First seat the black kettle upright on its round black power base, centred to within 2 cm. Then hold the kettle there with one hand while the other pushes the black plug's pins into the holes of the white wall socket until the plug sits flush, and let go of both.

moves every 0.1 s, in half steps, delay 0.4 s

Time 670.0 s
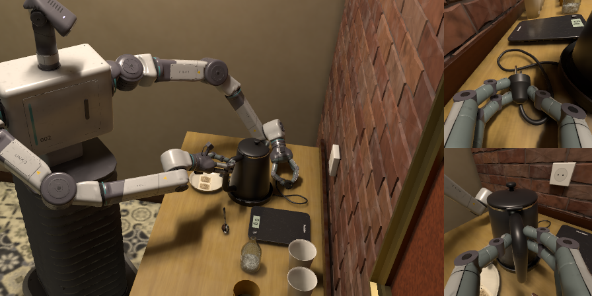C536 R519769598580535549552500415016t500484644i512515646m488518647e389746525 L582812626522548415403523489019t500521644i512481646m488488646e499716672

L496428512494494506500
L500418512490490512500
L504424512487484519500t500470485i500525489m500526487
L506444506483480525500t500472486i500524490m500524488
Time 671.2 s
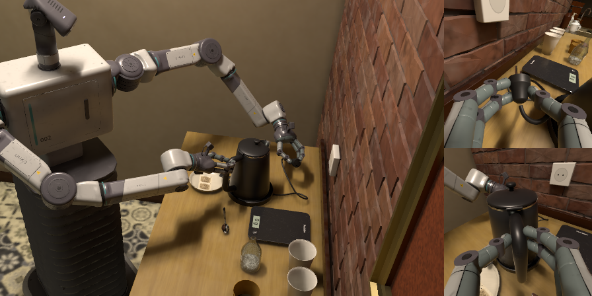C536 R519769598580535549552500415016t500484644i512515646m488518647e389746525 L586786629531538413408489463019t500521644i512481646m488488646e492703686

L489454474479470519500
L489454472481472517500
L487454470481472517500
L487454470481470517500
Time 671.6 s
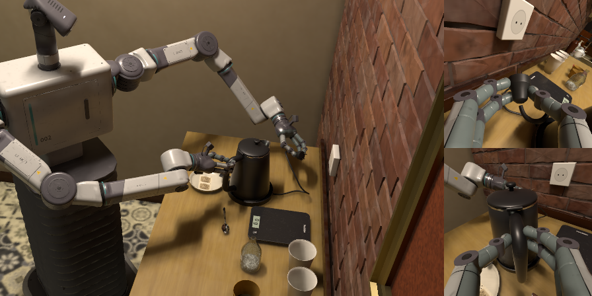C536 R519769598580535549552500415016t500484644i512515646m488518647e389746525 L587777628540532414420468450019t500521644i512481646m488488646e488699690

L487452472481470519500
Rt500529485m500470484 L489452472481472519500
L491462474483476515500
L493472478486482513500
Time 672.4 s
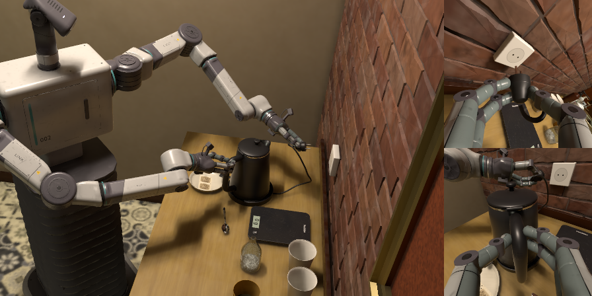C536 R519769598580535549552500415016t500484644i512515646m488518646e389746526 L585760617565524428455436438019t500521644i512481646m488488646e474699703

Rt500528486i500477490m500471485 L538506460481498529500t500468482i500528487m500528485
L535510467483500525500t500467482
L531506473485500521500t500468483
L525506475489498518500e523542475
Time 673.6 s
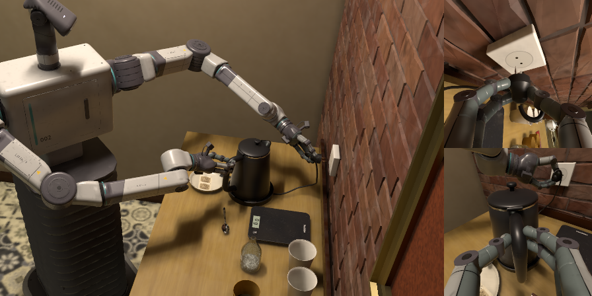C536 R519769598580535549552500415016t500483644i512515646m488518646e389746526 L597762603562530428487413453018t500520644i512481645m488488646e483711694

L494492500
L494492500
hold
hold
L508492496504500500500
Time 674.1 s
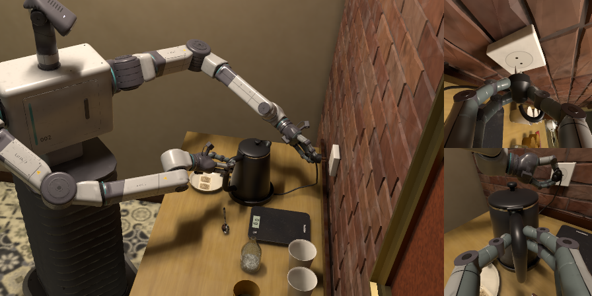C536 R520769598580534549552500414016t500483644i512515646m488518646e389746526 L597762603562530428487413453019t500520644i512481645m488488646e483711694

L520490491506500500500
L516492491t500471486i500526488m500526487
L504494496502500498500t500473487i500524489m500524488
hold
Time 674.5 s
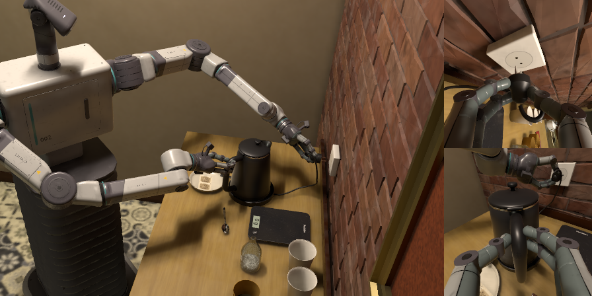C536 R520769598580534549552500414016t500483644i512515646m488518646e389746526 L597762603562530428487413453019t500520644i512481645m488488646e483711695

hold
L494492502
L496492502
L500492500
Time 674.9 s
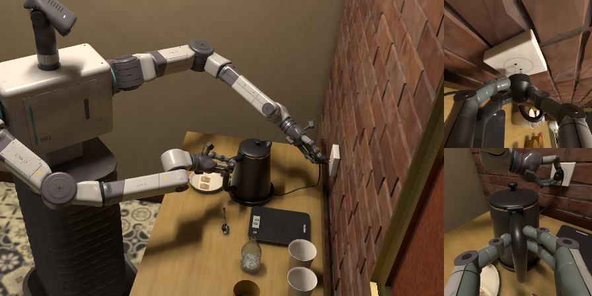C536 R520769598580534549552500414016t500483644i512515646m488518646e389745526 L600762602562532428486414450019t500520644i512481645m488488646e486709692

L504494498
L506494498
L506492498
L506492498
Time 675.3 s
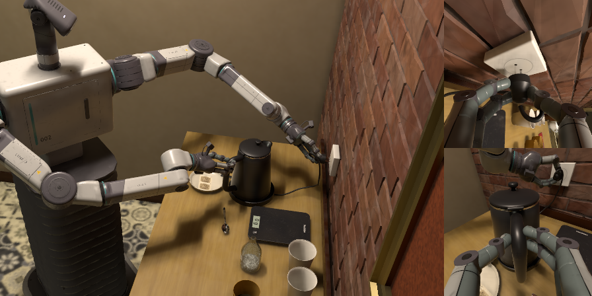C536 R520769598580534548552500414016t500483644i512515646m488518646e389745526 L600762602562531428486414450019t500520644i512481645m488488646e486710692

L508494498t500469484i500528487m500527486
L510494498t500465481i500531485m500530483
L514494497t500462478i500533483m500533481
Rt500529485m500472485 L514494497
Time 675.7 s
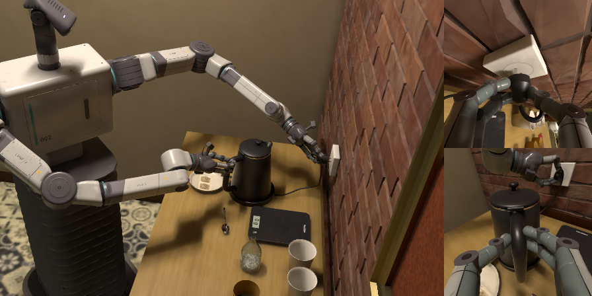C536 R520769598580534548552500414016t500483645i512515646m488518646e389745526 L602762602562531428486414450019t500520644i512481645m488488646e487711691

L514492497
L516492497
L520494497t500462476i500532485m500532482
L522494497500498498500
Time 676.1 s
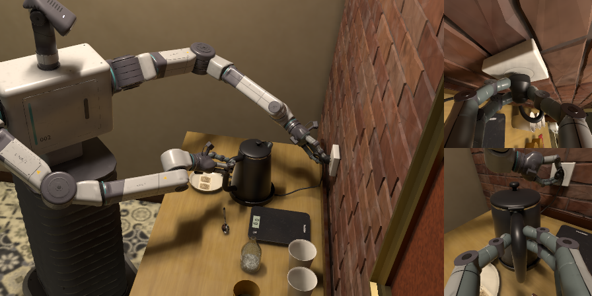C536 R520769598581534548552500414016t500483645i512515645m488517646e389745526 L604762602562531428486414451018t500520644i512481645m488488646e488712689

L522494495
R498496500
hold
hold
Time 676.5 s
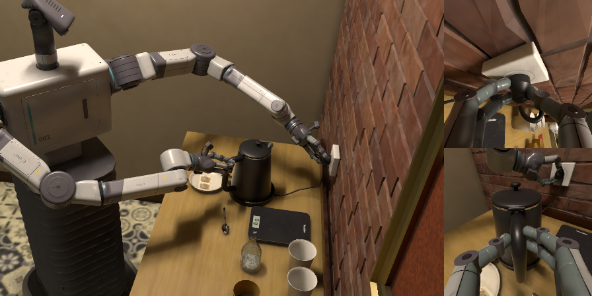C536 R519769598581534548551500414016t500483645i512515645m488517646e389746526 L606762602562531428486414451018t500520644i512481645m488488646e489712688

L510492500
hold
Rt500523490i500484494m500479491 L508492500t500470484i500525489m500525487
R496494500t500508497i500494498m500492497 L500494500t500489496i500509497m500509496
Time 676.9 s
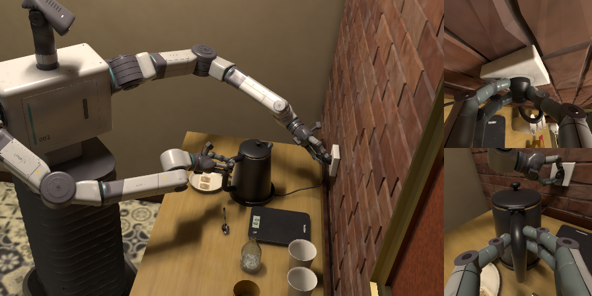C536 R519769598581534548551500414016t500483645i512515645m488517646e389746526 L607762601562531428485414450018t500520643i512481645m488488646e491713686

R492492500t500499500i500501500m500501500 L494492502t500501500i500500501m500499500
R490492500t500499500m500501500 L494492500t500501500i500499500
Rt500499500i500502500m500502500 L494492500t500501500i500498500m500498500
Rt500498500i500503500m500502500 Lt500501500i500498500m500498500
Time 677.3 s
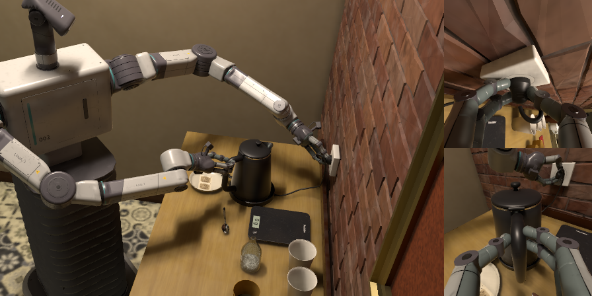C536 R519769598581534548551500414016t500483645i512515645m488517646e389746526 L607762601562531428485414450019t500520643i512481645m488488646e491712686

R496498500t500494500i500507501m500505500 Lt500505500i500494500m500493500
Rt500488500i500512501m500511500 Lt500512501i500488500m500482500
Rt500484500i500517501m500516500 Li500487500
Rt500485500i500517500m500515500 Lt500506501i500487501m500489500
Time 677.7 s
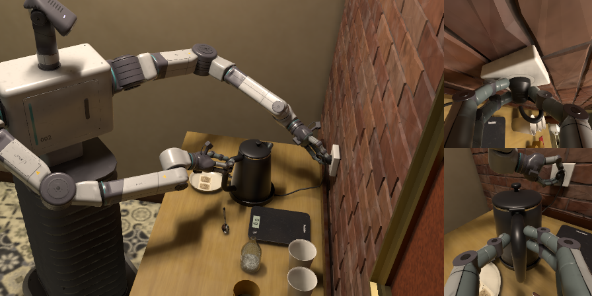C536 R519768598580534548552500414021t500480645i512517646m488520646e389745524 L607762601562531428486414450024t500523644i512479646m488485646e490712687

R496496500i500512500 Lt500500501i500488501
Li500489501
hold
R494496500 L494496504t500503500i500486501m500497500
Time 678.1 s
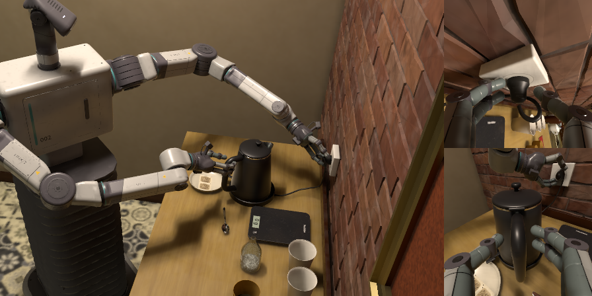C536 R518768598580535548552500414046t500467646i512530647m488531646e388745524 L607761601562531428486414451045t500533645i512472645m488470646e490712687

R484490495 L484494513t500509500i500479501m500491500
R471480485 L473490525t500514500i500472500m500486500e477508525
R455470476 L455484538i500479499e462510540
R439460466 L442472544i500499500m500493500e448504550
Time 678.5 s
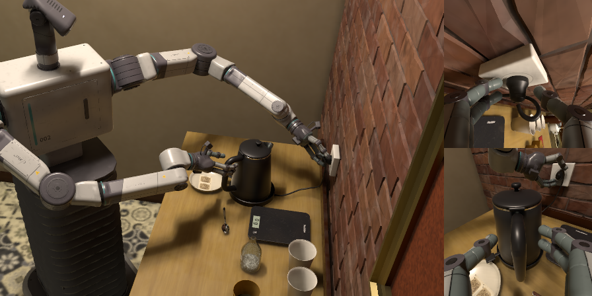C536 R518768598580535548552500414061t500460646i512538647m488538646e388745524 L606761601562531428486414451046t500532645i512469645m488468646e490712687

R430450463 L432462549i500508500
R428448463 L432454547i500509501
R434444463 L438450542i500506500
R443448468 L445450534
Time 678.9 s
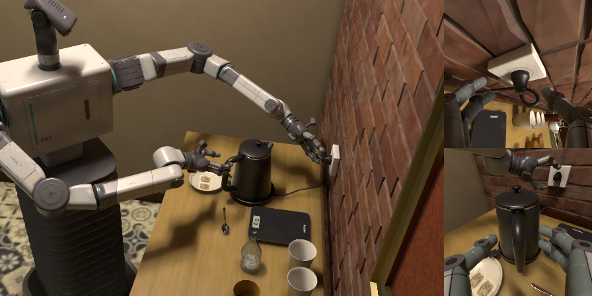C536 R512764594580535548551500414061t500460646i512538647m488538646e385745518 L601760607562531428486414450078t500545646i512444646m488456647e485712693

R457456476 L457458528
R467468483 L469470519
R482480491 L482482509
hold
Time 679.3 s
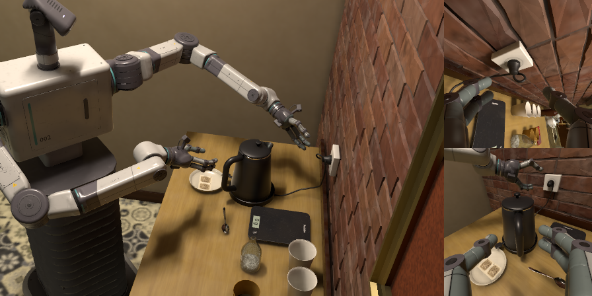C536 R498754586581534548551500414061t500460646i512538647m488538646e376745505 L588751616563531429486415450075t500546645i512454646m488455647e472708704

L496496500
hold
hold
hold
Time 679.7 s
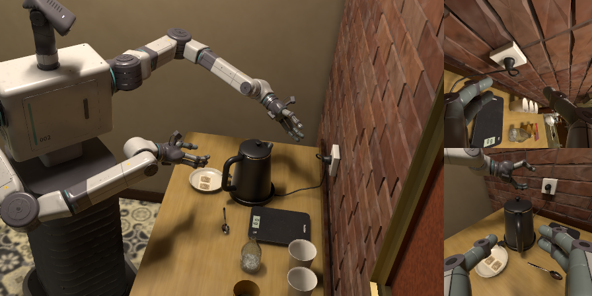C536 R493748583580535548551500414061t500460646i512538647m488538646e371744500 L583746620562531428486414450075t500546645i512454646m488455647e464706708

hold
L498496500
hold
hold
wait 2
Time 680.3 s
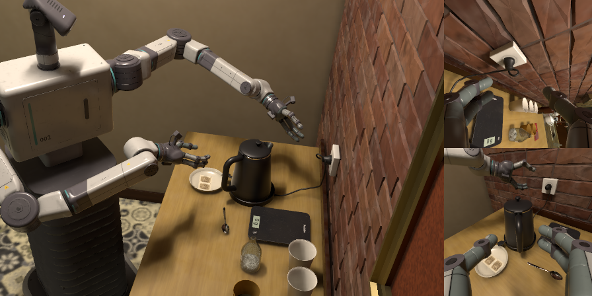C536 R493748583580535548552500414061t500460646i512538647m488538646e371744500 L583746620562531428486414450075t500546645i512454646m488455647e464706708

hold
hold
hold
hold
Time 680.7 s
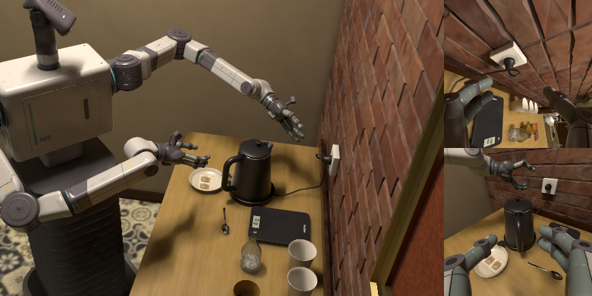C536 R493749583580535548552500414061t500460646i512538647m488538646e371744500 L583747620562531428486414450075t500546645i512454646m488455647e464706708

hold
hold
hold
hold
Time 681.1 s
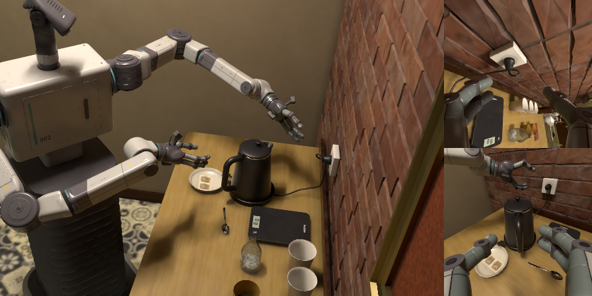C536 R493748583580535548552500414061t500460646i512538647m488538646e371744500 L583747620562531428486414450075t500546645i512454646m488455647e464706708

done
